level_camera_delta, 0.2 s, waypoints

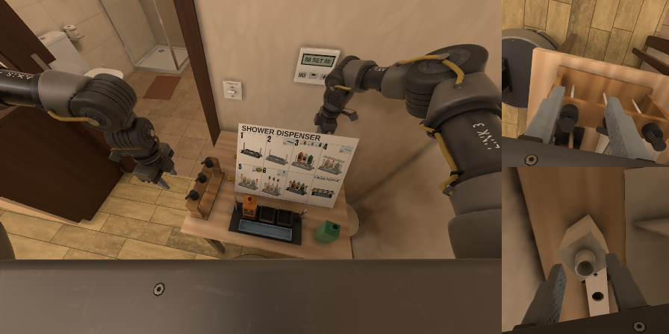R 300 557 533, 0 100 0, -8 0 -100, 42. L -266 487 279, 1 100 1, 20 -1 98, 43. Base. Head 0 56. Camera 1498, 0 83 56, 100 0 0

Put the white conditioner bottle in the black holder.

R499515500500500500500 L500500500 B500500500
